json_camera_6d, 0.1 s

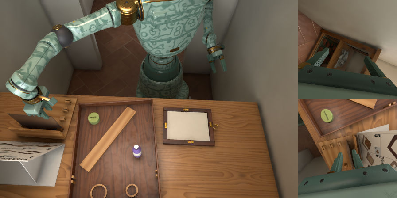R -425 57 902, 0 52 85, -8 85 -52, 29. L 451 -184 1377, 34 93 10, 23 2 -97, 110. Base. Camera 1800, -1 -51 -86
{"right": {"position": [-0.425, 0.057, 0.902], "rotation": [0.997, 0.066, -0.045, -0.079, 0.851, -0.519], "gripper": 0.029}, "left": {"position": [0.451, -0.184, 1.377], "rotation": [0.911, -0.355, 0.209, 0.232, 0.024, -0.972], "gripper": 0.110}, "base": [0.000, 0.000, 0.000]}

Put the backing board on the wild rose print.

{"right": {"position": [-0.472, 0.057, 0.906], "rotation": [0.997, 0.073, -0.035, -0.081, 0.848, -0.523], "gripper": 0.029}, "left": {"position": [0.451, -0.184, 1.377], "rotation": [0.911, -0.355, 0.209, 0.233, 0.024, -0.972], "gripper": 0.110}, "base": [0.000, 0.000, 0.000]}
